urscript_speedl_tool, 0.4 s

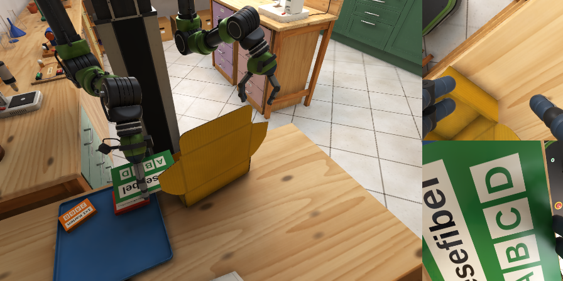R -215 506 410, -2 100 4, -23 -5 97, 122, tips 0 -77 143, 12 59 146, -12 64 146. L 135 433 654, -7 99 -16, 94 1 -34, 70, tips 0 44 145, 12 -43 147, -12 -43 147. Base. Camera 1407, -3 69 72, 100 5 0

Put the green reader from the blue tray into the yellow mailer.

speedl(in_tool([-0.196, 0.053, 0.002, -0.13, 0.05, -0.14]), a=5) # right
rq_move(38) # right
set_thumb([0.000, 0.000, 0.000]) # right
set_index([0.000, 0.000, 0.000]) # right
set_middle([0.000, 0.000, 0.000]) # right
speedl(in_tool([0.000, 0.000, 0.000, 0.00, 0.00, 0.00]), a=5) # left
rq_move(115) # left
set_thumb([0.000, 0.000, 0.000]) # left
set_index([0.000, 0.000, 0.000]) # left
set_middle([0.000, 0.000, 0.000]) # left
set_base([0.000, 0.000, 0.000])
